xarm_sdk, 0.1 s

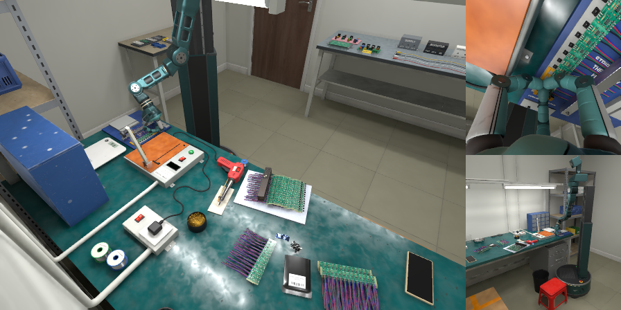R 245 -262 767, -3 4 -100, -73 -68 0, 1, tips 0 -9 137, 8 4 138, -8 5 138. Base. Camera 1396 -67 1560, -74 14 -66, 19 98 0
arm.set_servo_cartesian([245.2, -262.0, 767.3, -179.9, 2.9, -47.0])
arm.set_gripper_position(7)
arm.move_thumb(0.0, -8.6, 137.5)
arm.move_index(7.6, 4.4, 138.3)
arm.move_middle(-8.2, 4.7, 137.8)
base.move(0.0, 0.0, 0.0)

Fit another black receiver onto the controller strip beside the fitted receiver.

arm.set_servo_cartesian([245.4, -262.2, 767.0, -179.9, 3.0, -47.0])
arm.set_gripper_position(0)
arm.move_thumb(0.0, -7.5, 135.5)
arm.move_index(4.6, 2.4, 135.1)
arm.move_middle(-5.3, 2.8, 134.7)
base.move(0.2, 0.0, 0.0)
